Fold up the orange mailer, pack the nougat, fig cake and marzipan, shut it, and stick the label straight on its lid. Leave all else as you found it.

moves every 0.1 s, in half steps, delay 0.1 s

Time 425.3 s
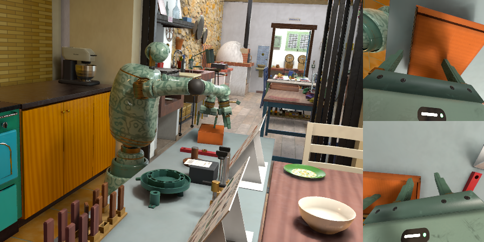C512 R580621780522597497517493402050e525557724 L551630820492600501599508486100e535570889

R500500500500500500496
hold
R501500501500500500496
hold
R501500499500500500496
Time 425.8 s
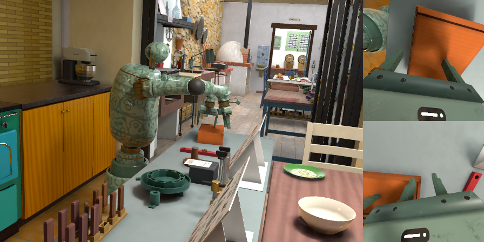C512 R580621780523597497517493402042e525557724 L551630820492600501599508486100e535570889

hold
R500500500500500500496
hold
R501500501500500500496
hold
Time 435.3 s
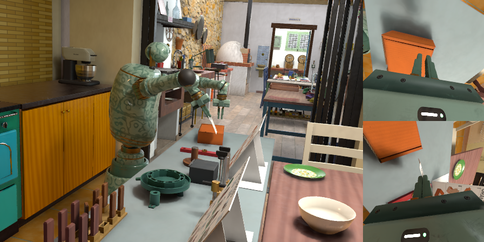C512 R552605777559580490579440486000e515543712 L575620837501600493599498486010e532568899

R525496606498496485500
R525494606498496485500
R523494608498496485500e525482615
R522494601499498486500e512478614
R513496563500498492500e502482572
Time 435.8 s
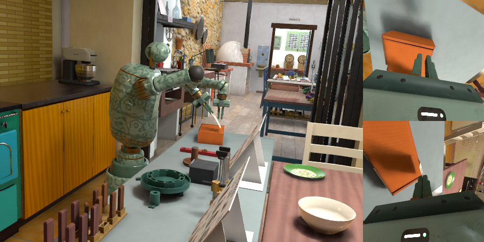C512 R558605805569572490571430490000e524539743 L575620837501600493599498486010e532568899

R507498522e500494524
hold
R500496497
hold
hold
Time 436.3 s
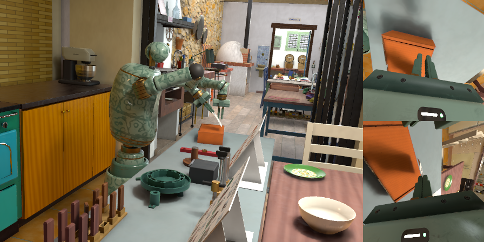C512 R559605808570571490570430490000e524538746 L575620837501600493599498486010e532568899

R487536502e505512518
R473574505e510518539 L498500493
R465584509e509522543 L491508459
R464570507e505516545 L484516423
R469556501e503516538 L478520402
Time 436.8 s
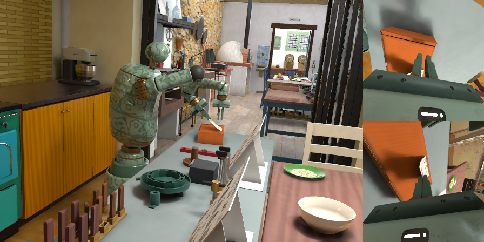C512 R553620809570571490570429490000e526542754 L573622829500600493599499486010e534569894

R479544500e505522524 L478522402499500499500
R487528502 L480526403
R493518502500500500500 L482534410
L489538444
L495540479
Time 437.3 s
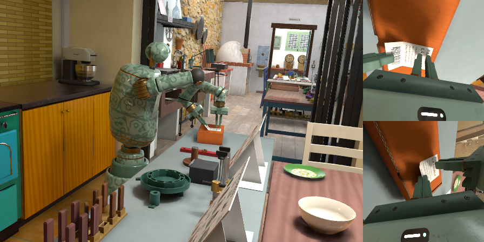C512 R550627809570571490570429490000e527546758 L569631806501600493599498486010e537573875

L499528501
L499520501
hold
hold
R496498502500498500516
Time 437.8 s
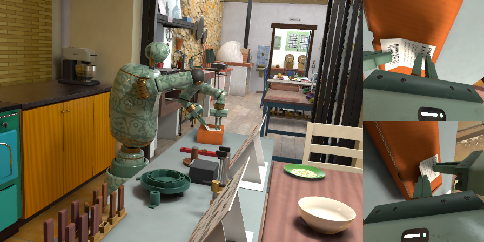C512 R550627809570570490570429490000e527546758 L569631806501600493599498486010e537574875

R487496502
R462488503
R441480500500500503540 L502518504
R447476481500500508540 L503502506
R472480456502500515514 L495488506
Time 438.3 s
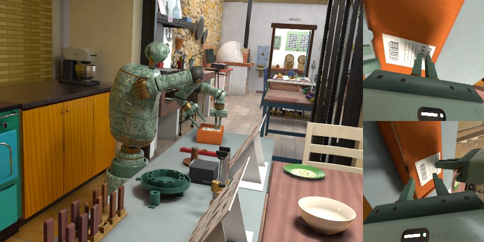C512 R541624808569572491571430491056e526543759 L568631806500600493599499486010e537574875

R485480427504502522500 L468484506
R487476410504502525500 L442490507
R487474404503500527500 L452510508
R490476404503500527500 L480526504
R493476404504500528500 L496524502
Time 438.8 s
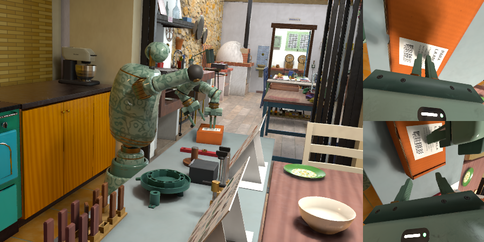C512 R538619786551585493585448489060e520539726 L560631807501600492599498486010e537573880

R490474404504500528500 L499510501
R490474404504500528500 L496496502
R492478411503502527500 L490484502
R495484444 L465480506
R495492479 L442490510
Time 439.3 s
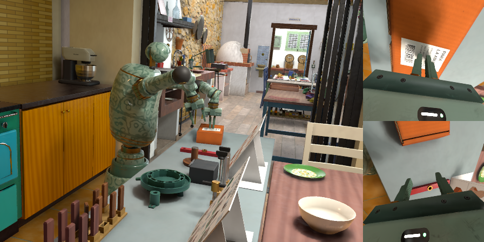C512 R535613763532595496594468487060e503540698 L555629808501600493599498486010e537571881

R499498499499500501500 L454514509
L480528504
L497522500
hold
hold
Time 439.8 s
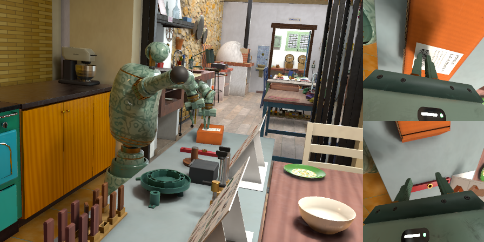C512 R535613764531595496594469487060e502540698 L551631808501600493599497486010e536572884

L500510500
R500500500
hold
L499492501
L499458504
L501436517499498501540
L499444537500498500540
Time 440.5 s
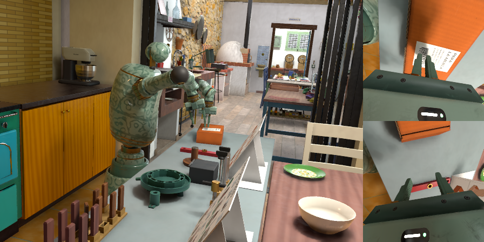C512 R536613764531595496594469487060e502540698 L551624810501600492599498486022e536567885

L497464562501500501538
L498476585
L499480599503500500500
L499482602503500500500
L498482603
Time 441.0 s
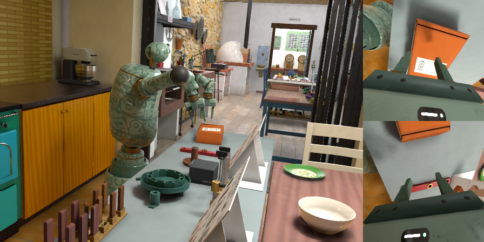C512 R536613764531595496594469487060e502540698 L551617832501600494599498487060e530563905

L498484603503500503500
L501482603504500501500
L501482603
L498482603504500501500
L498482603
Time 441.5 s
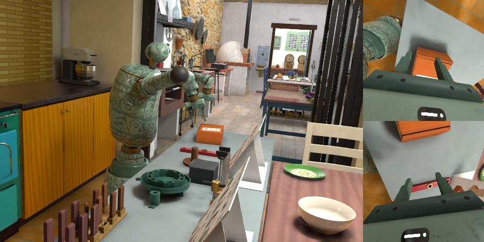C512 R536613764531595496594469487060e502540698 L550613861501600496599499487060e516562925

L500486581
L500494541
hold
hold
hold
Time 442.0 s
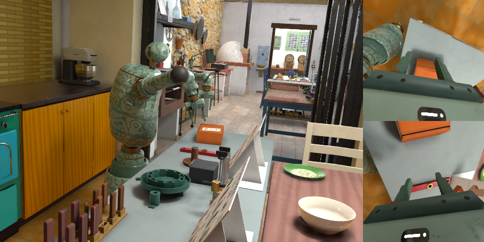C512 R536613764531595496594469487060e502540698 L551611869500600496599499487060e510562931

hold
hold
L497498500
hold
hold
hold
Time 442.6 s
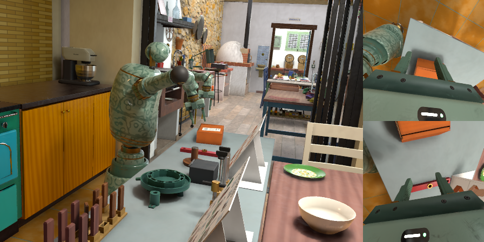C512 R536613764531595496594469487060e502540698 L550611869500600497599499487060e510562931

hold
hold
hold
hold
hold
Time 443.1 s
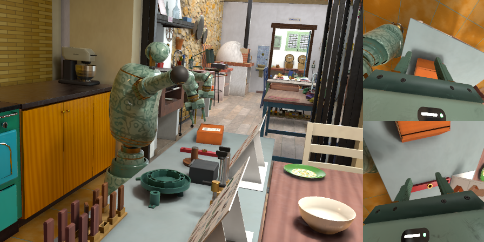C512 R536613764531595496594469487060e502540698 L550611869500600497599499487060e510562931

hold
hold
hold
hold
hold
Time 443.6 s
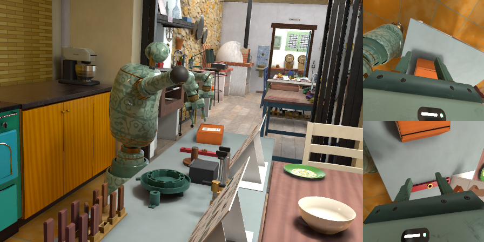C512 R536613764531595496594469487060e502540698 L550611869500600497599499487060e510562931

done
